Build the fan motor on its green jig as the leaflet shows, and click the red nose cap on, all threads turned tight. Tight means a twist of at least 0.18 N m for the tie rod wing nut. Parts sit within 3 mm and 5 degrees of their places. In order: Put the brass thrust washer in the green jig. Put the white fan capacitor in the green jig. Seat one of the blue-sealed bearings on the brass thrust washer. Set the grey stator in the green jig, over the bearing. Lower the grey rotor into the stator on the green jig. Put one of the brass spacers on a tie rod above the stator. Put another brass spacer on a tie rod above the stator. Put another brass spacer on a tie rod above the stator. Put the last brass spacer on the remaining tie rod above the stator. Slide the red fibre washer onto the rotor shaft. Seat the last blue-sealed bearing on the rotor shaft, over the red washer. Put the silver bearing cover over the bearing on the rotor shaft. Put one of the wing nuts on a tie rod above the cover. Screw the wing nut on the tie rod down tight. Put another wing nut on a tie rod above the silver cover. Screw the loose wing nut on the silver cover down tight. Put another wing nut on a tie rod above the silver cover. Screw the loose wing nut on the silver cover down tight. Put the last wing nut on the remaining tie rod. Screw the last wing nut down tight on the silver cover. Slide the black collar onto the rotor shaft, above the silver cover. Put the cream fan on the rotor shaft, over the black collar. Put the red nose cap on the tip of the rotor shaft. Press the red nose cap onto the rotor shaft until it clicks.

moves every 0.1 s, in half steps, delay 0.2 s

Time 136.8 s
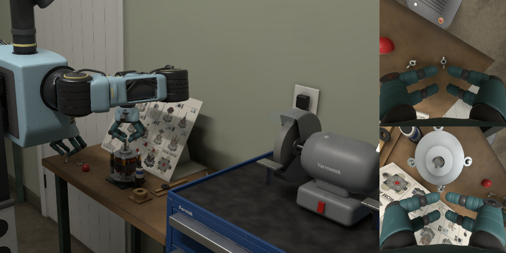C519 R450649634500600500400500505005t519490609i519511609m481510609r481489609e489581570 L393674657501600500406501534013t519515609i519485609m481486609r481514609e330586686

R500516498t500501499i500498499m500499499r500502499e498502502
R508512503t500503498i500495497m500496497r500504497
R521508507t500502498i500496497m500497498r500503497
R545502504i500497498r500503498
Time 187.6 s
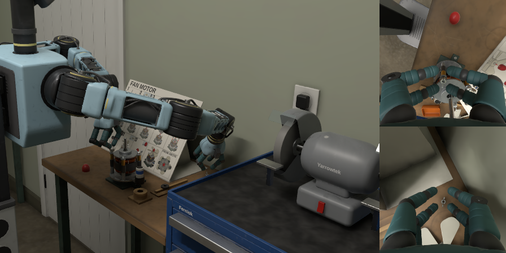C519 R521666633485587547595500531018t519483631i519517631m481517631r481483631e497597540 L435650619500600500533500594011t519514609i519486609m481487609r481513609e389578678

L495498495500468500500
L495500497500484500500
hold
L498500500
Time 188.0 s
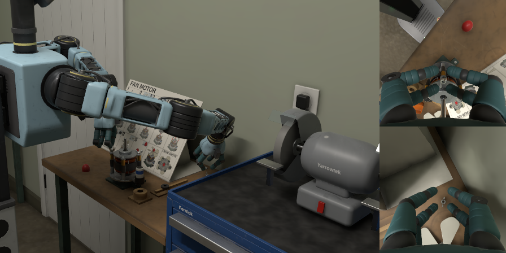C519 R521666633485587547595500531018t519483631i519517631m481517631r481483631e497597540 L434650617500600500505500600011t519514609i519486609m481487609r481513609e390578677

hold
hold
L490498483t500495500i500505500m500505500r500495500
L482500470
L482504470t500495500i500505500r500495500
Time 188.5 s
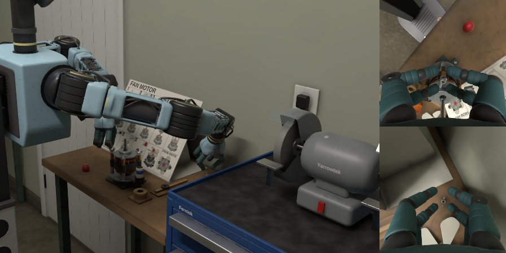C519 R521666633485587547595500531018t519483631i519517631m481517631r481483631e497597540 L434650617500600500504500600011t519513609i519487609m481487609r481513609e390578677

L487510482t500495500i500505500m500505500r500495500
L493514493t500495500i500505500m500505500r500495500
L496516501t500499500i500501500m500501500r500499500
L491514509t500498499i500504498m500503498r500496498
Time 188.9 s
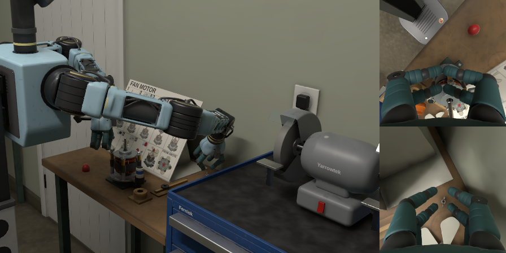C519 R521666632485587547595500531018t519483631i519517631m481517631r481483631e497597540 L432651613500600500504500600000t519507609i519492609m481492609r481508609e392578676

L487508520m500503498r500497498
L490504544
L499502565
L521502560
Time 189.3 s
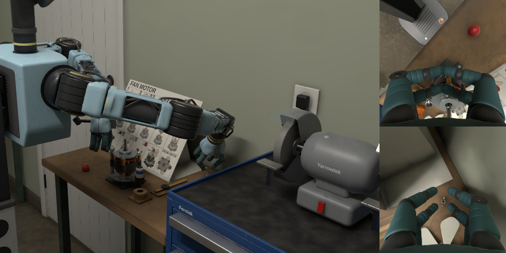C519 R521666632485587548595500531018t519483631i519517631m481517631r481483631e497597540 L431652615500600500504500600000t519506609i519494609m481493609r481505608e391580677

L539500535
L545500502i500502498m500503498
L540500472e541502474
L522500444t500499499m500502499e548500465
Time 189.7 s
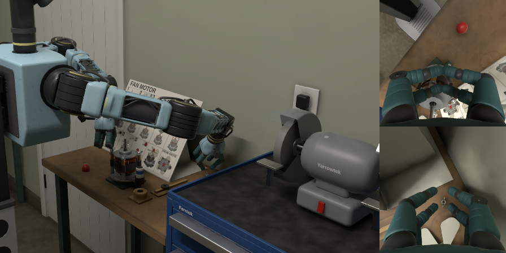C519 R521666633485587547595500531018t519483631i519517631m481517631r481483631e497597540 L436653623500600500504500600000t519506609i519494609m481494608r481506609e387580679

L502502425r500498498e551502462
L477502435m500499501r500498498e531502477
L456500460e505502495
L449500495t500499499e482500515
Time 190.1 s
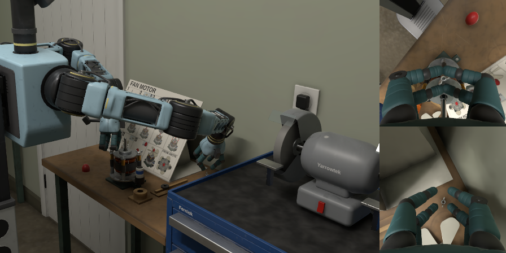C519 R521667633484587547595500531018t519483631i519517631m481517631r481483631e497597540 L438653614500600500504500600000t519506609i519493609m481494608r481507610e394580674

L453500523e465498527
L469500553e450494535
L490502572e445494538
L515504565e463496525
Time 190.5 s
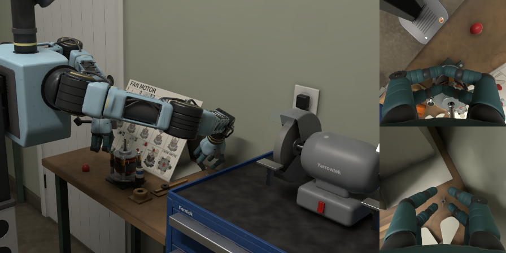C519 R521666632485587548595500531018t519483631i519517631m481517631r481483631e497597540 L432652614501600500505500600000t519506609i519494609m481493608r481505607e392579676

L536502541r500501501
L546500508i500501498
L544500482
L527500452r500499500
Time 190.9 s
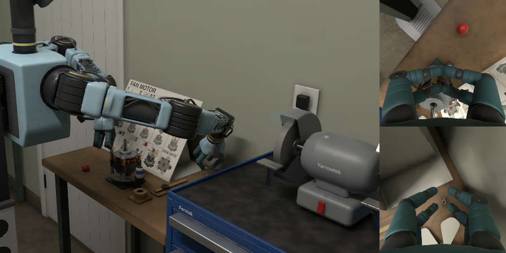C519 R521666633485587547595500531018t519483631i519517631m481517631r481483631e497597540 L434653623500600500504500600000t519506609i519494609m481492609r481506608e386579680

L510502430i500502499
L487502435r500498499
L467500452
L455498482
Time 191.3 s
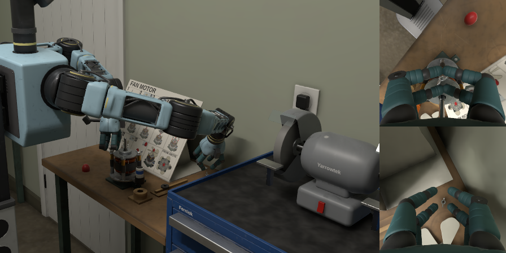C519 R521667633485587547595500531018t519483631i519517631m481517631r481483631e497597540 L439653616500600500504500600000t519506609i519493608m481494607r481507609e392580676

L450500505
L461500528
L474502542
L492504558t500500499
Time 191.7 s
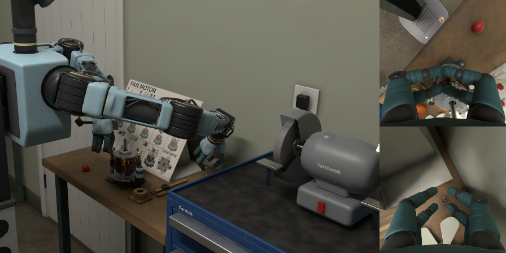C519 R521666632485587548595500531018t519483631i519517631m481517631r481483631e497597540 L432653613501600500504500600000t519506609i519493609m481493608r481506607e392580676

L509504565e463492523
L533502548r500501501
L547500520
L547498487t500499500
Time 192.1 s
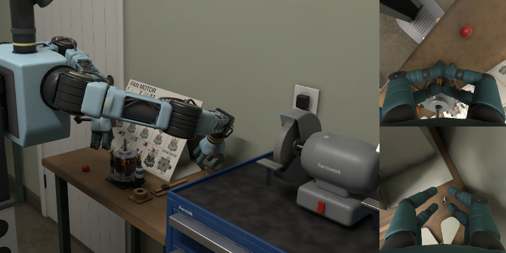C519 R521666633485587547595500531018t519483631i519517631m481517631r481483631e497597540 L432653622500600500504500600000t519507608i519493609m481492609r481506607e386579680

L533498463r500499500
L514502441
L494502430
L476502445r500498499
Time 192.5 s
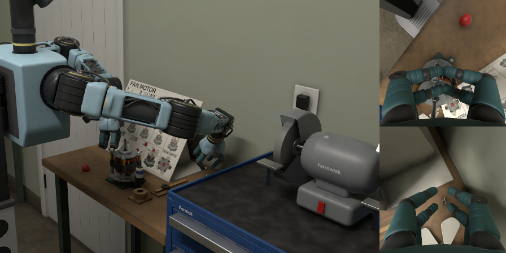C519 R521666633485587547595500531018t519483631i519517631m481517631r481483631e497597540 L439653619500600500504500600000t519507609i519494609m481495606r481507609e392579676

L468500472
L471500492
hold
L490500501
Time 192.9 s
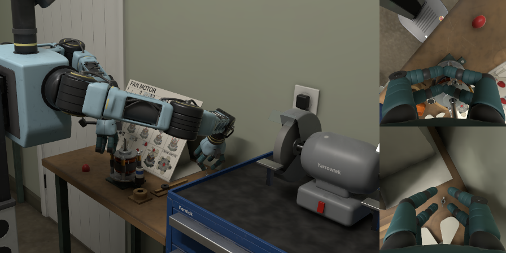C519 R521666632485587548595500531018t519483631i519517631m481517631r481483631e497597540 L436653612500600500504500600000t519507609i519494609m481494608r481507609e395580674

hold
hold
L482500503
L473500508t500498499
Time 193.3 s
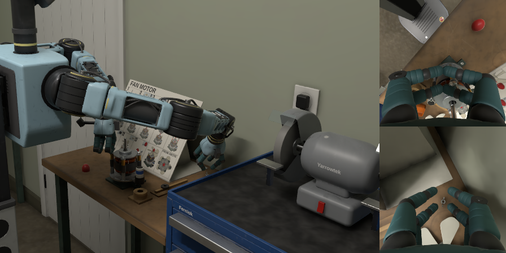C519 R521667633485587547595500531018t519483631i519517631m481517631r481483631e497597540 L435653612500600500504500600000t519507609i519494609m481494608r481507608e394580674

L469500523i500502499
L475502538
L490502556
L507504566e463492523
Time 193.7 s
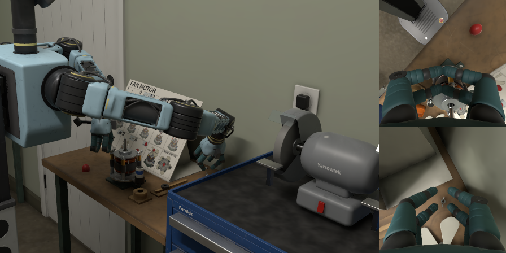C519 R521666632485587548595500531018t519483631i519517631m481517631r481483631e497597540 L432653614500600500505500600000t519506609i519493609m481493608r481505607e392580676

L531502550t500499499
L547500522
L547498489
L533500465
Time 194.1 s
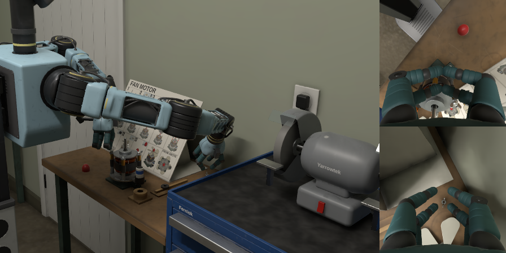C519 R521666633485587547595500531018t519483631i519517631m481517631r481483631e497597540 L433653623500600500504500600000t519506608i519493609m481492609r481506608e386579680

L514502441
L494502428
L468502442
L447500471
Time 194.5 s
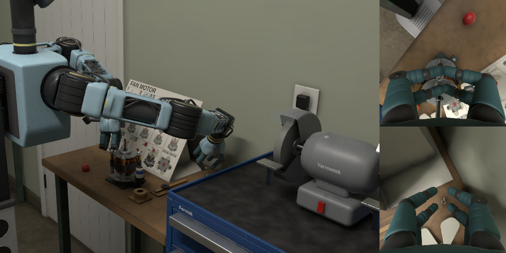C519 R521667633485587547595500531018t519483631i519517631m481517631r481483631e497597540 L439653618500600500504500600000t519506608i519493609m481495606r481507609e391579676

L447500508i500501499
L458500534
L480502559
L502502572e454490531
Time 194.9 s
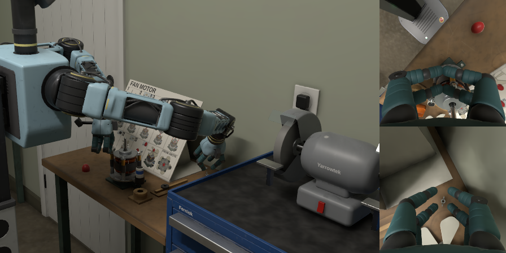C519 R521666632485587548595500531018t519483631i519517631m481517631r481483631e497597540 L433653613501600500504500600000t519506608i519493609m481493608r481506607e393580675

L528502559r500501501
L547502530
L546500494
L536500469r500499500
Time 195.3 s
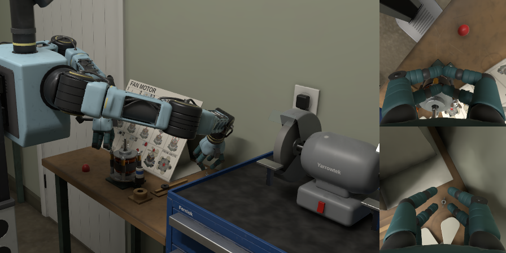C519 R521666633485587547595500531018t519483631i519517631m481517631r481483631e497597540 L433654623500600500504500600000t519506608i519493609m481492609r481506608e386578680

L518500443
L498502426
L471502437r500498499
L451500467
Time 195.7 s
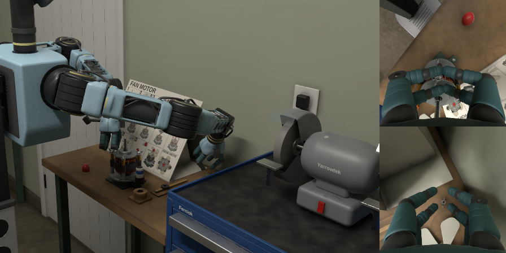C519 R521667633485587547595500531018t519483631i519517631m481517631r481483631e497597540 L439654616500600500504500600000t519506608i519493609m481495607r481507609e393579675

L448498501
L458500528
L475502552
L493504568
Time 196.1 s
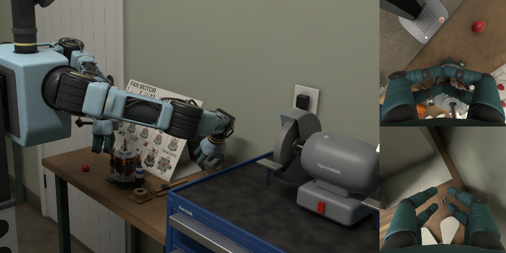C519 R521666632485587548595500531018t519483631i519517631m481517631r481483631e497597540 L433653613501600500504500600000t519506608i519493609m481493608r481506608e393579675

L508502555r500501501e470492518
L515502534i500502499
L514500512
hold
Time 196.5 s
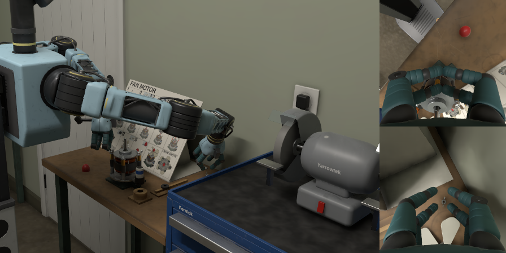C519 R521666633485587547595500531018t519483631i519517631m481517631r481483631e497597540 L432654622500600499505500600000t519506608i519493609m481492609r481506608e386578680

hold
Lr500499500
Lm500503498
hold
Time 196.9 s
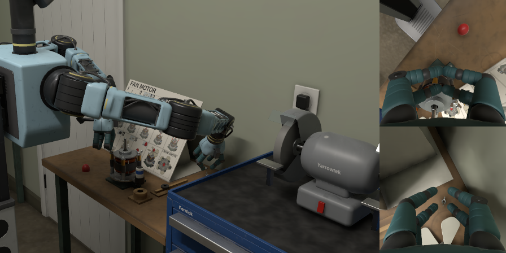C519 R521666632485587547595500531018t519483631i519517631m481517631r481483631e497597540 L433654622500600500505500600000t519506608i519493609m481492609r481506608e386578679

Lr500499500
L502494500t500501500i500500499
L502488502t500505500i500496500m500498499r500504501
L504484497500490500500t500510501i500490501m500493500r500509502
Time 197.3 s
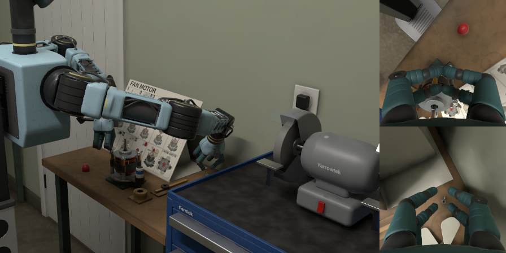C519 R521666633485587547595500531018t519483631i519517631m481517631r481483631e497597540 L433654622500600500505500600000t519506608i519493609m481492609r481506608e386578679

L505482493498472498500t500510500i500490500m500492499r500511501
L506486485495452497500m500493500
L509492479495432493500t500503500i500496500m500494500
L514494474495420491500
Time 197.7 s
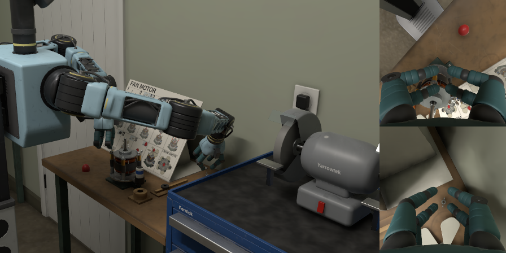C519 R521666633485587547595500531018t519483631i519517631m481517631r481483631e497597540 L433652622501600499493501600016t519517609i519484609m481485609r481515609e386578679

L510496472497414490500m500499500
L508496473497412490500t500499500i500501500m500501500e518502487
L506496473497414490500
L507496475499422490500
